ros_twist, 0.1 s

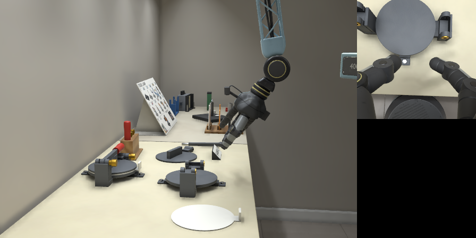R 515 -237 1044, 47 -26 -84, -48 -87 0, 44, tips 0 -36 176, 30 125 157, 0 31 178, -30 125 157. Camera 1141 933 1345, -36 -92 -17, -93 36 0

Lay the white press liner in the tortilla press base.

twist: {linear: {x: 0.087, y: 0.238, z: -0.032}, angular: {x: 0.00, y: 0.00, z: 0.00}}
gripper: {position: 0.045}
thumb: {thumb_x: 0.000, thumb_y: 0.000, thumb_z: 0.000}
index: {index_x: 0.000, index_y: 0.000, index_z: 0.000}
middle: {middle_x: 0.000, middle_y: 0.000, middle_z: 0.000}
ring: {ring_x: 0.000, ring_y: 0.000, ring_z: 0.000}
